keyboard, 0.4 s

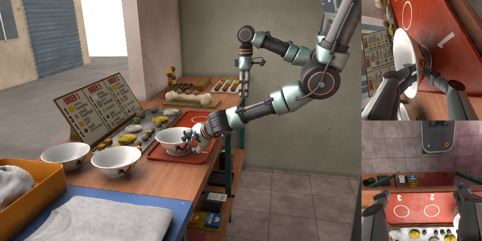R 263 339 1322, 0 100 0, -27 0 -96, 126, tips 0 -75 146, 12 74 147, -12 74 147. L 3 484 1097, -45 59 67, 33 81 -48, 3, tips 0 11 144, 12 -9 147, -12 -8 147. Base. Camera 1380, -2 33 94, 100 5 0

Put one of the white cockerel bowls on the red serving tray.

L> z20 thumb 0 10 1 index 0 -9 0 middle 0 -10 0
